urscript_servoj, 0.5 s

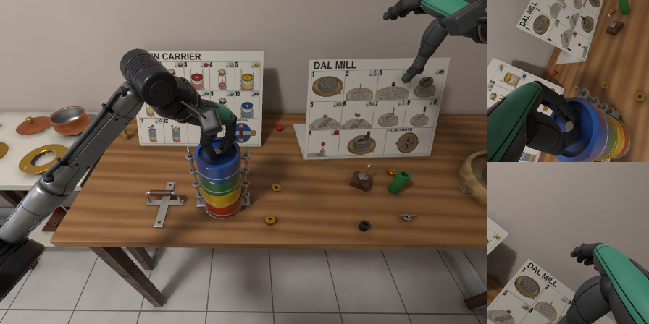R joints 55 74 -34 115 54 -46 34, 578 -295 379, 56 10 -82, 81 14 57, 96, tips 15 -19 120, 21 113 120, 3 113 122, -12 114 118, -26 105 102. L joints 47 28 -38 114 47 -90 8, 475 52 202, 2 5 -100, -72 69 2, 11, tips 15 -32 124, 24 -55 125, 6 -61 125, -10 -43 56, -21 -41 51. Torso joints 305. Base. Head 0 42. Camera 112 0 542, 70 0 -72, 0 -100 0
servoj([0.9539, 1.2998, -0.5908, 2.0037, 0.9477, -0.7943, 0.5895]) # right
rq_move(0) # right
set_thumb([0.015, -0.019, 0.120]) # right
set_index([0.021, 0.113, 0.120]) # right
set_middle([0.003, 0.113, 0.122]) # right
set_ring([-0.012, 0.114, 0.118]) # right
set_little([-0.026, 0.105, 0.102]) # right
servoj([0.8182, 0.4896, -0.6569, 1.9921, 0.8181, -1.5655, 0.1469]) # left
rq_move(225) # left
set_thumb([0.015, -0.032, 0.124]) # left
set_index([0.024, -0.055, 0.125]) # left
set_middle([0.006, -0.061, 0.125]) # left
set_ring([-0.010, -0.043, 0.056]) # left
set_little([-0.021, -0.041, 0.051]) # left
set_torso([0.305])
set_base([0.000, 0.000, 0.0000])
set_head([-0.0005, 0.7343])

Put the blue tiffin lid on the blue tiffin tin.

set_thumb([0.015, -0.019, 0.119]) # right
set_middle([0.004, 0.113, 0.122]) # right
set_little([-0.028, 0.107, 0.100]) # right
servoj([0.8176, 0.4895, -0.6575, 1.9914, 0.8174, -1.5646, 0.1467]) # left
rq_move(162) # left
set_thumb([0.015, -0.022, 0.124]) # left
set_index([0.024, -0.076, 0.125]) # left
set_middle([0.006, -0.071, 0.125]) # left
set_ring([-0.010, -0.040, 0.062]) # left
set_little([-0.022, -0.040, 0.056]) # left
set_base([0.000, 0.000, -0.0001])
